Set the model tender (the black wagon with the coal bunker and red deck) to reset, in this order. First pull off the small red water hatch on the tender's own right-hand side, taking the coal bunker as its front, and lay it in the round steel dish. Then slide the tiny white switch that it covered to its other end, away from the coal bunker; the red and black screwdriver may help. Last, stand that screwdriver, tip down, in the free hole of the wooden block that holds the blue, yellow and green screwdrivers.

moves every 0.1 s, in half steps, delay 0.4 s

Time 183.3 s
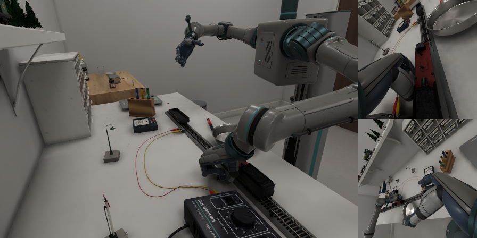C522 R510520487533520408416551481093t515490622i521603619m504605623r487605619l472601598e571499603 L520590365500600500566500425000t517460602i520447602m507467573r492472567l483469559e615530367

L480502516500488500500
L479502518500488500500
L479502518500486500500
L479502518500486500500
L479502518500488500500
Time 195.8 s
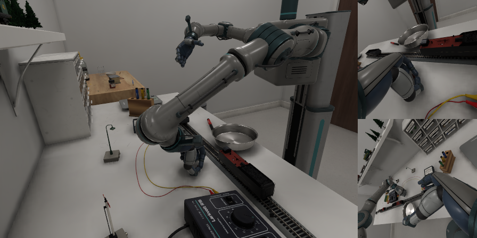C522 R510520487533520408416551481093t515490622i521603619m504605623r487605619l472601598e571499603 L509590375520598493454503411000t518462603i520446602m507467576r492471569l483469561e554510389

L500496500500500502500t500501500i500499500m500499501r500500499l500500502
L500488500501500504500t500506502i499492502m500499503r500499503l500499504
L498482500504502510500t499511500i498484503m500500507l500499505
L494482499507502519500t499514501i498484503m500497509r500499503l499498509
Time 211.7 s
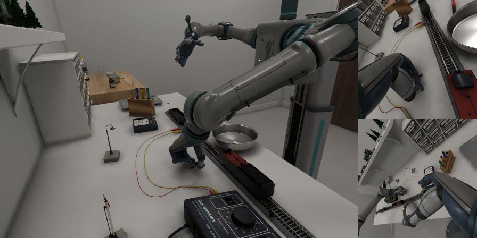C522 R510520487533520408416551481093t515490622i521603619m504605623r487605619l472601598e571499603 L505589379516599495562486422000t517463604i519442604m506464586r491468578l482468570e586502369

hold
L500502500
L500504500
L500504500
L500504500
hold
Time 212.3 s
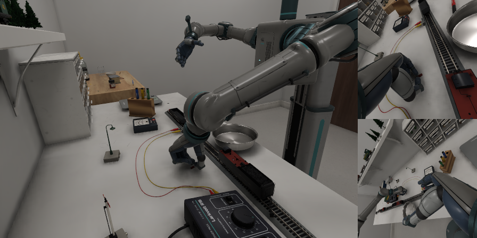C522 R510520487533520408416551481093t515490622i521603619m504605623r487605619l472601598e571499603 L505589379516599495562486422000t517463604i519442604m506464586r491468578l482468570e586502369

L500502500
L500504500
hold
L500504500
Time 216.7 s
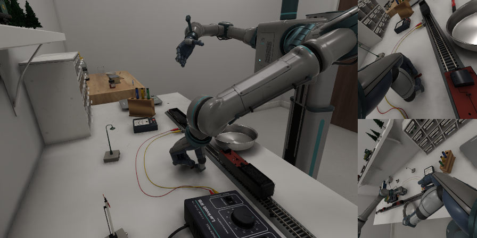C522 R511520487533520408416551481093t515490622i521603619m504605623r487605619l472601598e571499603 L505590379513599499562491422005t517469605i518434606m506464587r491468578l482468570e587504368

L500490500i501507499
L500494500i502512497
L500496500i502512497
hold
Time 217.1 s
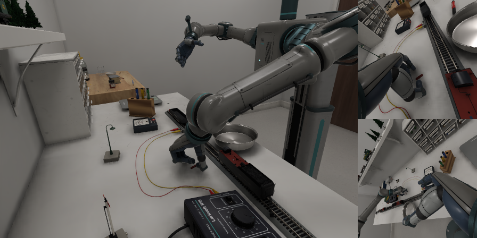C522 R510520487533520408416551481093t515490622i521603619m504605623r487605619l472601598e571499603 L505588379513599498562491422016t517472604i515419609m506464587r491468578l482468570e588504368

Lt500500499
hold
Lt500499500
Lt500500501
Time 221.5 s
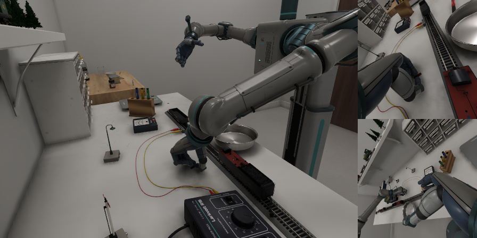C522 R510520487533520408416551481093t515490622i521603619m504605623r487605619l472601598e571499603 L505590378512599498562491422000t518464603i519440604m506463586r491468578l482468570e589504368

L500504500i500500501
hold
L500506500
L500500500
hold
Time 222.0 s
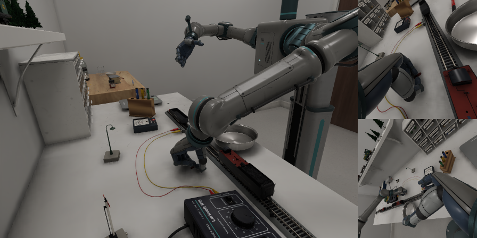C522 R510520487533520408416551481093t515490622i521603619m504605623r487605619l472601598e571499603 L505590378512599498562491422000t518464603i519440603m506463586r491468578l482468570e588504368

Li499499501
hold
hold
hold
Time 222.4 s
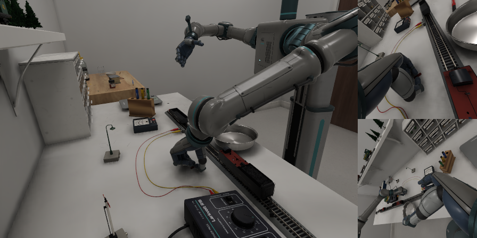C522 R510520487533520408416551481093t515490622i521603619m504605623r487605619l472601598e571499603 L505590378512599499562491422000t518464603i519441604m506463587r491468578l482468570e588504368

L502502498502500502500
L502504498505500503500
L502504498505500505500
L500504500505500503500
L500504500
hold
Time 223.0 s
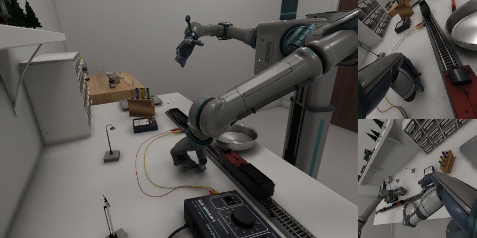C522 R510520487533520408416551481093t515490622i521603619m504605623r487605619l472601598e571499603 L505590378511599500563493422000t518464603i519441604m506463587r491468578l482468570e589505367

hold
Lt501499501m500501500
hold
hold
Lt501499501
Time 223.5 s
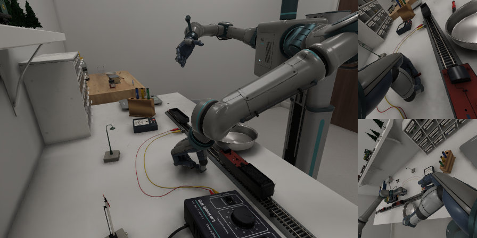C522 R510520487533520408416551481093t515490622i521603619m504605623r487605619l472601598e571499603 L505590378510600502563496422000t519462604i519441604m506464587r491468578l482468570e589506367

hold
Li500500501
hold
Lt501501501
hold
Li500499500
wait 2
Lt501501501
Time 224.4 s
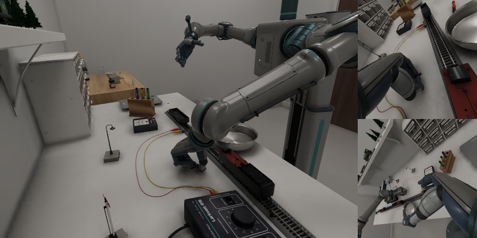C522 R510520487533520408416551481093t515490622i521603619m504605623r487605619l472601598e571499603 L505590378510600502563496422000t520462604i519441604m506464587r491468578l482468570e589506367

L500502500498500498500
L500502500495500497500
L500502500493500497500
L500502500495500497500t501501501
L500502500495502495500
L500502500495500495500
L500502502495500497500
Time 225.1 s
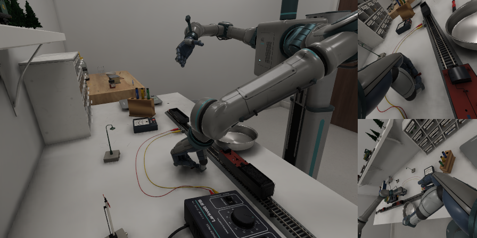C522 R510520487533520408416551481093t515490622i521603619m504605623r487605619l472601598e571499603 L505590378511599500563493422000t520462604i519441603m506464587r491468578l482468570e589505367

hold
L500502500
hold
hold
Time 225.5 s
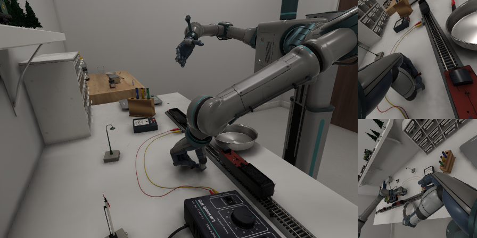C522 R510520487533520408416551481093t515490622i521603619m504605623r487605619l472601598e571499603 L505590378514599497562488423000t521462605i519441603m506464587r491468578l482468570e587504368

hold
hold
hold
Lt501501500i500501500
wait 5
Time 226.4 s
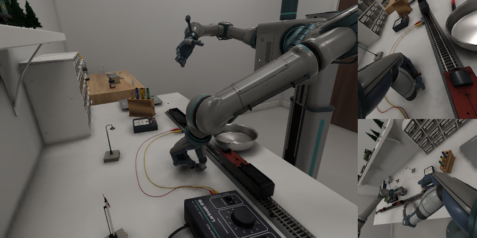C522 R510520487533520408416551481093t515490622i521603619m504605623r487605619l472601598e571499603 L505590378514599496562488422000t521462605i519442603m506464587r491468578l482468570e587503368

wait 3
L500500500497500496500
L500500500493500495500t499501500
L498500500493500495500
L498500500493500495500
hold
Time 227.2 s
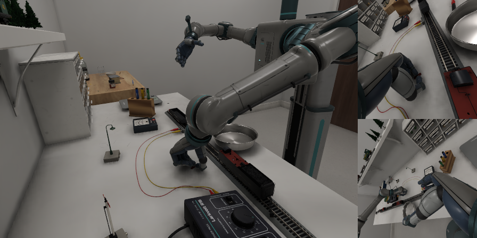C522 R510520487533520408416551481093t515490622i521603619m504605623r487605619l472601598e571499603 L505590378515599496562487423000t522463604i519443603m506464586r491468578l482468570e587503368

hold
Li500501500
Lt502499502
Lt500499502
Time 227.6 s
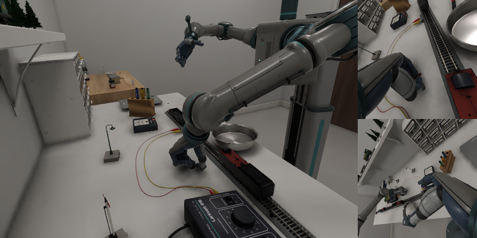C522 R510520487533520408416551481093t515490622i521603619m504605623r487605619l472601598e571499603 L505590378519598490561481423000t521463604i519443603m506464586r491468578l482468570e585501369

hold
Lt500499502
Lt500499502
Lt501499502
hold
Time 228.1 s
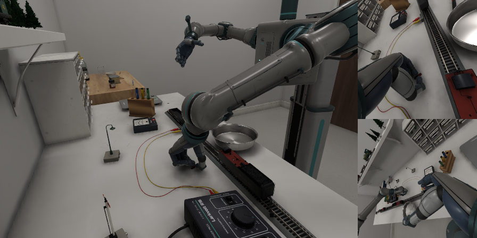C522 R510520487533520408416551481093t515490622i521603619m504605623r487605619l472601598e571499603 L505590378519598490561481423000t522463606i519444603m506464586r491468578l482468570e585501369

Lt501499501
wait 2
L500504500498500498500
L500506500495500497500
L500506502495500495500t501500500
L500506502495500495500
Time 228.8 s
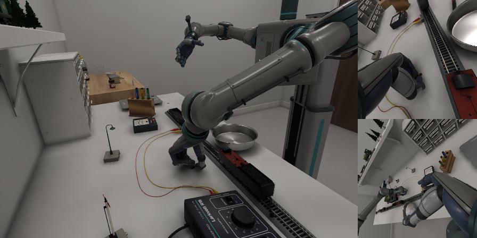C522 R510520487533520408416551481093t515490622i521603619m504605623r487605619l472601598e571499603 L505590378518598490561481423000t522462607i519444603m506464586r491468578l482468570e585501369

hold
Lt500500501
hold
Lt499500501
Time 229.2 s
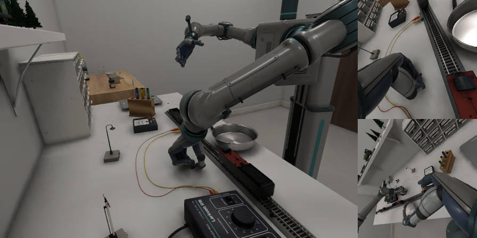C522 R510520487533520408416551481093t515490622i521603619m504605623r487605619l472601598e571499603 L505590378521597487561477424000t522461606i519444603m506464586r491468578l482468570e583500370

hold
hold
Lt501500501i500501500
Lt500500501
hold
hold
Li500501500
hold
hold
Lt499500500i500501500
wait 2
Li500501500
Lt499500501
Li500501500
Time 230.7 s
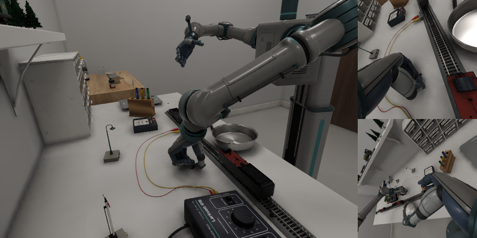C522 R510520487533520408416551481093t515490622i521603619m504605623r487605619l472601598e571499603 L505590378522597487561476424000t522461606i520445603m506464586r491468578l482468570e583500370

Li500501500
hold
Li500501500
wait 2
Lt500500501i500501500
hold
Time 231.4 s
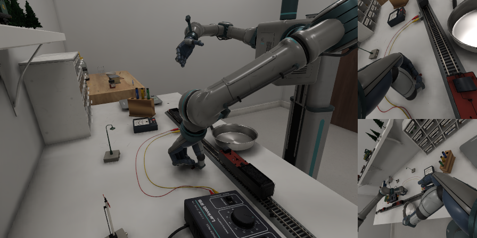C522 R510520487533520408416551481093t515490622i521603619m504605623r487605619l472601598e571499603 L505590378522597487561476424000t522461606i520447603m506464586r491468578l482468570e583500370

Lt501500500
Li500501500
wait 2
L500498500
L502494500t500501500i500499500
L502492498507500507500t499504499i499493501
L502494498517502513500t497502499
L503496495521502517500t496501499
L503500495521500515500
L502502498512500510500
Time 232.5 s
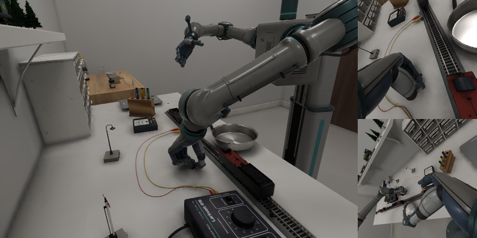C522 R510520487533520408416551481093t515490622i521603619m504605623r487605619l472601598e571499603 L505589378520597489561479424000t522462606i520446603m506464586r491468578l482468570e585500369

L500504500
hold
hold
hold
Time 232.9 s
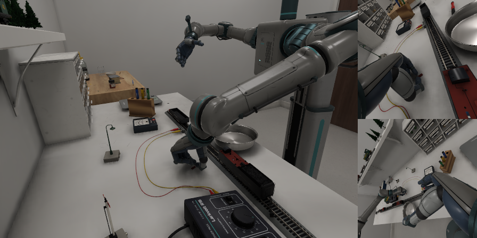C522 R510520487533520408416551481093t515490622i521603619m504605623r487605619l472601598e571499603 L505589378509600502562496422000t518463605i519441604m506464587r491468578l482468570e590506367

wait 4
L500502500
L500504500
L500506500
L500506500
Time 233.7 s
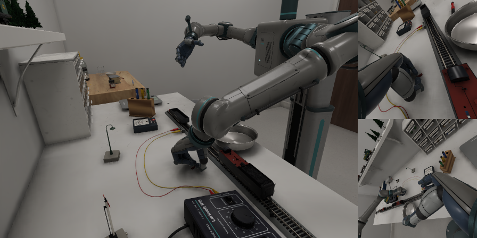C522 R510520487533520408416551481093t515490622i521603619m504605623r487605619l472601598e571499603 L505589378509600502562496422000t518463605i519441604m506464587r491468578l482468570e590506367

hold
L500504500
L500504500
L502504500
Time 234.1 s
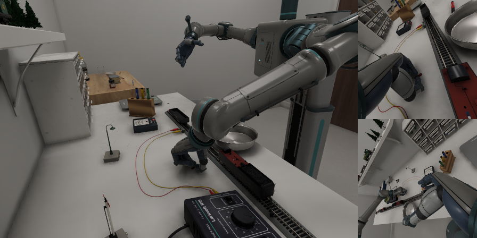C522 R510520487533520408416551481093t515490622i521603619m504605623r487605619l472601598e571499603 L505590378509600502562496422000t518463605i519441604m506464587r491468578l482468570e590506367

Lt499500500
L500506500
Lt499500500
hold
L500500500
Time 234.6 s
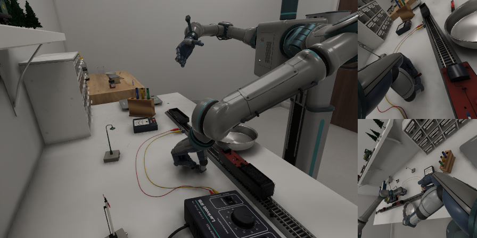C522 R510520487533520408416551481093t515490622i521603619m504605623r487605619l472601598e571499603 L505590378509600502562496422000t518463604i519441604m506464587r491468578l482468570e590506367

Li499498502
hold
hold
hold
hold
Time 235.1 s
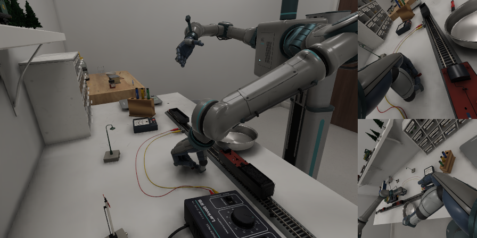C522 R510520487533520408416551481093t515490622i521603619m504605623r487605619l472601598e571499603 L505590378509600502562496422000t517463604i519442603m506464587r491468578l482468570e590506367

L500504500502500502500
Li499498501
L500504498502500502500
L500504498502500502500
Lt501500500
hold
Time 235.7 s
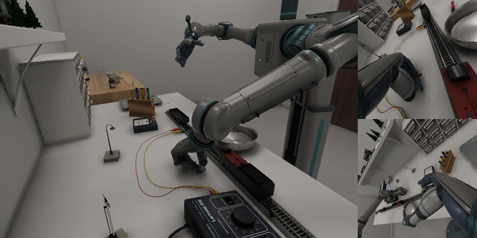C522 R510520487533520408416551481093t515490622i521603619m504605623r487605619l472601598e571499603 L505590378508600503562497422000t517463604i519442604m506464587r491468578l482468570e590506367

Lt501501500
Li499497502
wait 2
L500506500500500502500
L500506498502500502500
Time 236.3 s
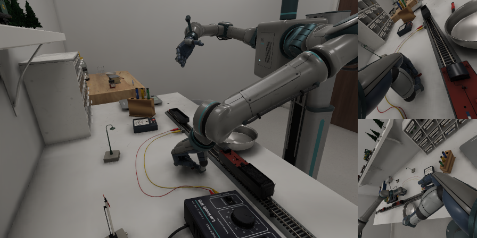C522 R510520487533520408416551481093t515490622i521603619m504605623r487605619l472601598e571499603 L505590378507600504562499422000t518463604i519441604m506464587r491468578l482468570e590507367

L502506498504500501500
L500506498503500504500t499500501
Li499497502
hold
Li499497502
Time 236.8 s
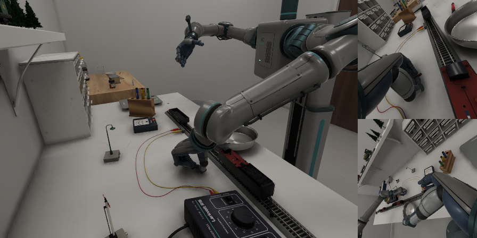C522 R510520487533520408416551481093t515490622i521603619m504605623r487605619l472601598e571499603 L505590378506600506562501422000t518463603i519441604m506464587r491468578l482468570e590507367

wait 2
L500508500t500496501i501504500
Li501504499
L502510500i501505499
L502510498t500500501i500504499
Lt501499499i501504498m501500499r500501498l501500500
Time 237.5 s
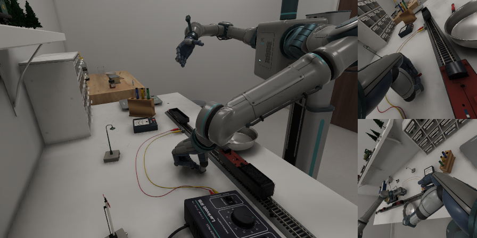C522 R511520487533520408416551481093t515490622i521603619m504605623r487605619l472601598e571499603 L505590378504600507562502422000t517462603i519441604m506464587r491468578l482468570e591508367

Lt501495496i501508495m501502496r500501496l501501496
Lt502491494i502510493l502501496
Lm500502496r500501496l502501496
Lt501493497i501506497m500502496r500501496l502500496
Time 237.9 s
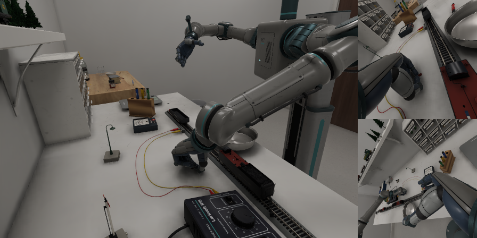C522 R511520487533520408416551481093t515490622i521603619m504605623r487605619l472601598e571499604 L505590379504600506562502422000t517460603i519444604m506464586r491469578l482468570e591508367

Lt501494498i501505498m500502496r500501496l501501496
Lm500501496r500501496l501501496
Lt501493497i500506497m500501496r500501496l500500497
Lt501492497i501507496m500501496r500501496
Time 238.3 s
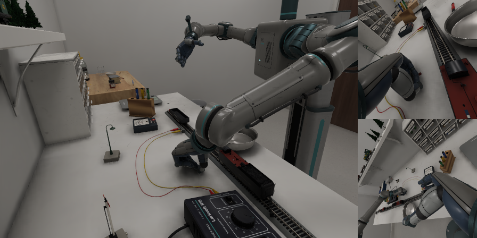C522 R510520487533520408416551481093t515490622i521603619m504605623r487605619l472601598e571499603 L505591378505600506562502422000t518458601i520449600m507466582r492470575l483469566e591508367

Lt501491496i501508495m500501496r500501496l500500498
L500502500m500500497r500501496l500500498
Li501508494m500500497r500500496l501500498
L498502498m500500497
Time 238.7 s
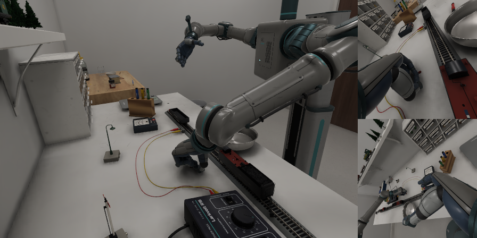C522 R510520487533520408416551481093t515490622i521603619m504605623r487605619l472601598e571499603 L505591378505600506562502422000t518458601i521448601m507468576r492471570l483469560e591508367

Lt502492495i502507494m500500497r500500497l501499499
Lm500499498r500500497
L500500500t501496498i502503497m500500497r500500496l500500498
L500494500t500502501i501498500m500500497r500500496l500500497
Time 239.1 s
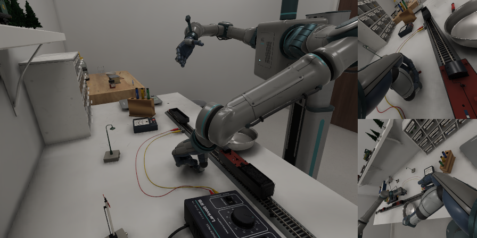C522 R510520487533520408416551481093t515490622i521603619m504605623r487605619l472601598e571499603 L505591378505600506562502422000t517457602i520449601m507468573r492472566l483469558e591508367

L500490500t500503501i500498500m500499500r500499498l500500501
L500492500i498498500m500499504r499499502l500500505
Lt500501500m500499507r499499504l500500507
Lt501495497i501505497m500499506r499499504l501500506
Lt502490495i502509495m500500502r500499500l501500503
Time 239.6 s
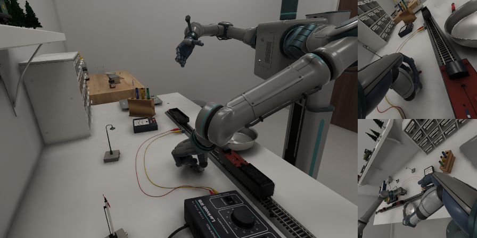C522 R510520487533520408416551481093t515490622i521603619m504605623r487605619l472601598e571499603 L505590378505600506562502422000t517458602i522447601m507468569r492472563l483469554e591508367

L498500502498500498500i501508495r500500498
L497498509493500495500t501497498i500502498m500500503r500500501l500500502
L496498513491500493500t500504501i500494502m500500506r500500503l500499506
Lt500508503i499490504m500500508r500500507l500500505
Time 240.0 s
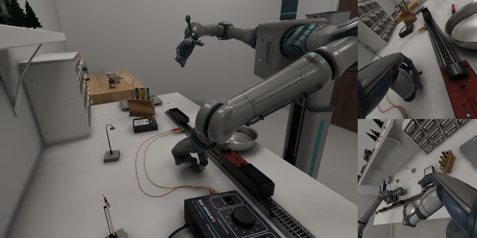C522 R510520487533520408416551481093t515490622i521603619m504605623r487605619l472601598e571499603 L505589378505600506562502422000t517459602i522448600m507467575r492470568l483469560e592508367

Lm499497509l500500504
Lt500504502i499495502r500500504l500500505
Lr499498504l499498506
Lt500499500i500501500r499499502l499498504
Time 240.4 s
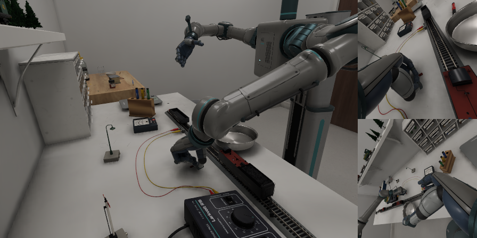C522 R510520487533520408416551481093t515490622i521603619m504605623r487605619l472601598e571499603 L504589380508600502562496422000t517460602i521446601m507467579r492470571l483469563e590506367

Lr499499501l500499502
Ll500500501
hold
Lt500499500
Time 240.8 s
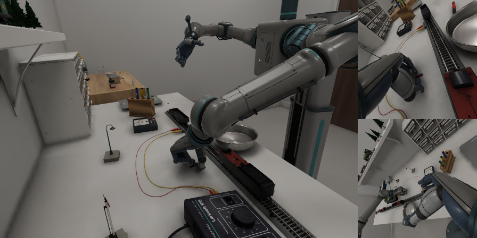C522 R510520487533520408416551481093t515490622i521603619m504605623r487605619l472601598e571499603 L504589380508600502562496422000t517465605i519439604m506464586r491469577l482468569e590506367

L500502502
L502506502
hold
L500504500
L500504500
L500504500
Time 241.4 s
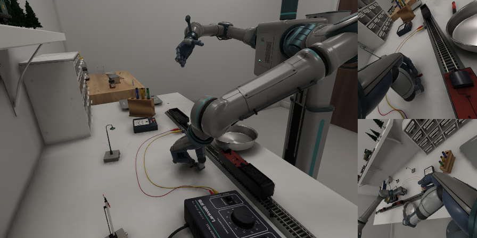C522 R510520487533520408416551481093t515490622i521603619m504605623r487605619l472601598e571499603 L505590380508600502562496422000t517464605i519440604m506464587r491469578l481468570e590506367

L500504500t500499499i499500500
L500500500t501496497i500503498m500501498r501501497l501500498
Lt501493496i501506497m501502496r501501496l502501496
Lt501493496i501507496m501502496
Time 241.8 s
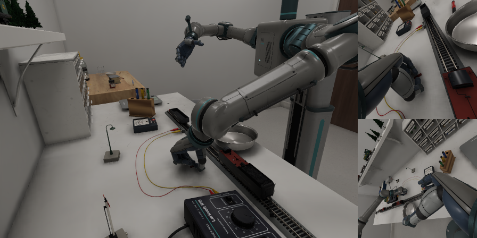C522 R510520487533520408416551481093t515490622i521603619m504605623r487605619l472601598e571499603 L505590380508600502562496422000t517463604i519440604m506464587r491469578l481468570e590506367

Lt501494498i501506498m500502496r500501496l502500496
Lm500502496r500501496l502500496
Lm500502496r500501496
L500498500t499506503i499495503m500497505r500499503l499499506
L500494500504500501500t499507503i499495502r499498505
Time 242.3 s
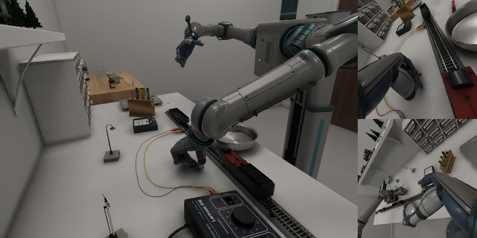C522 R510520487533520408416551481093t515490622i521603619m504605623r487605619l472601598e571499603 L505590380508600502562496422000t518457600i520445601m507466583r492470575l483469566e590506367

L500492500505500503500
L500496500503500504500t500503501r499499502
L500498500m500499501
hold
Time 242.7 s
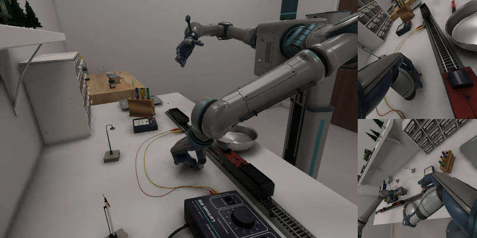C522 R510520487533520408416551481093t515490622i521603619m504605623r487605619l472601598e571499603 L505590380508600502562496422000t518457602i520445602m507467580r492470573l484469564e590506367

hold
Lt500503501i499497501
hold
Lt500503500
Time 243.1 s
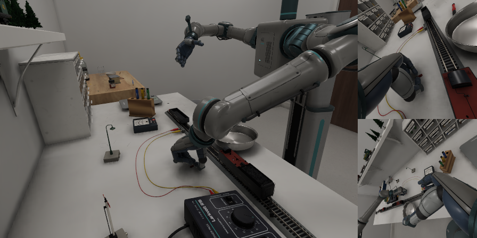C522 R510520487533520408416551481093t515490622i521603619m504605623r487605619l472601598e571499603 L505589380506600504562499422000t518463604i519441604m507464587r491468578l482468570e591507367

hold
hold
hold
hold
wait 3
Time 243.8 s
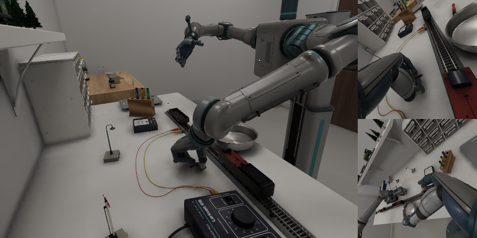C522 R510520487533520408416551481093t515490622i521603619m504605623r487605619l472601598e571499603 L505589380506600504562499422001t518467604i518438605m507463587r491468578l482468570e591507367

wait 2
L500500500497500496500t500496500i500501500
L500500500493500493500t500495498i501504498m500501499r500501498
Lt500496500i501503499m499500500r500500499
Lt500497498i501504498m500501499r500501498
Lt501491495i502509495m500502496r501501496l501500497
Lt500501499i500501499m500500501r500500499l500500501
Lt501496498i501506497m500500498r500501497l501500499
